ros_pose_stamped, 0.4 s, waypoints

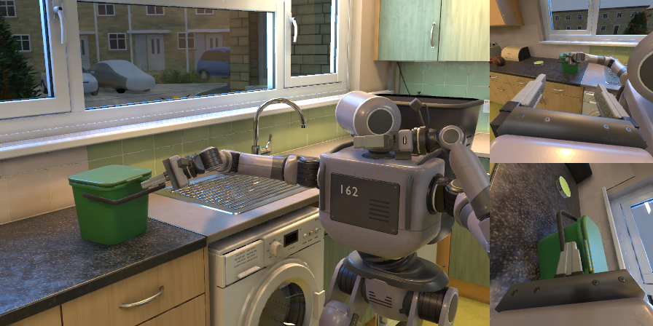R 532 -511 185, 71 -61 -34, 8 -41 91, 0. L 304 83 344, 30 -95 -10, -94 -27 -20, 94. Camera 1486 739 586, -73 -65 -21, -66 75 -1
right_pose: {position: {x: 0.5321, y: -0.5111, z: 0.1847}, orientation: {x: 0.781, y: 0.241, z: 0.306, w: 0.488}}
right_gripper: {position: 0.0000}
left_pose: {position: {x: 0.3038, y: 0.0830, z: 0.3435}, orientation: {x: 0.550, y: -0.498, z: 0.578, w: 0.340}}
left_gripper: {position: 0.0940}

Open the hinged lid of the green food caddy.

right_pose: {position: {x: 0.5318, y: -0.5408, z: 0.1792}, orientation: {x: 0.778, y: 0.240, z: 0.308, w: 0.493}}
left_pose: {position: {x: 0.3035, y: 0.0829, z: 0.3435}, orientation: {x: 0.550, y: -0.498, z: 0.578, w: 0.340}}
